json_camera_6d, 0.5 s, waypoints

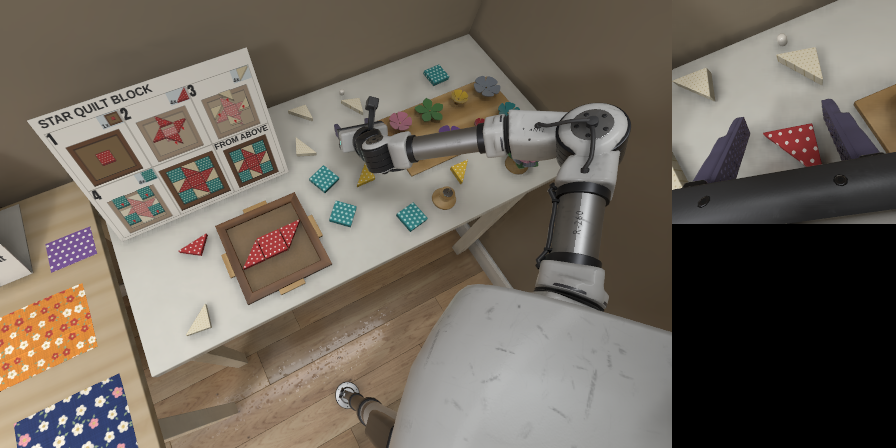R 43 -254 953, -21 -49 85, 97 -22 12, 70. Base. Camera 814, 3 -39 -92
{"arm": {"position": [0.043, -0.254, 0.953], "rotation": [-0.128, -0.844, -0.521, 0.968, -0.219, 0.118], "gripper": 0.070}, "base": [0.000, 0.000, 0.000]}

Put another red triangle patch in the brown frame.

{"arm": {"position": [0.042, -0.249, 0.968], "rotation": [-0.127, -0.843, -0.523, 0.969, -0.219, 0.118], "gripper": 0.055}, "base": [0.000, 0.000, 0.000]}
